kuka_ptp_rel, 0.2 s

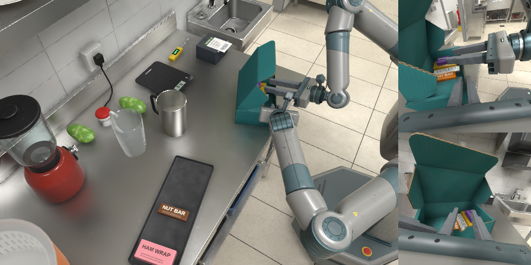R joints 123 -6 -117 126 -132 105 141, 594 45 103, 97 -11 -22, -12 -99 -1, 40. L joints 99 62 -90 122 -64 41 -24, 544 125 72, 21 -79 -57, -97 -24 -1, 12. Torso joints 546. Base. Camera 460 981 968, 27 -55 -79, -91 -42 -1

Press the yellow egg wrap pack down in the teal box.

L: PTP_REL {A1 -0.11, A2 -0.08, A3 0.11, A4 -0.24, A5 0.47, A6 0.24, A7 -0.31}
L: GRIP(8.9)
